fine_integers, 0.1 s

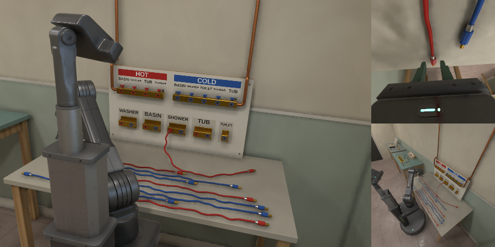R 528 576 842, -1 50 -87, -100 -2 0, 36. Base. Camera -701 -380 1531, 92 19 -34, 23 -97 6
52758,57594,84171,-19493,19063,5215,3567,0,0,0

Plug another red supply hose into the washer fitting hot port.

52727,58640,82492,-19420,19144,5219,3567,-1,3,0
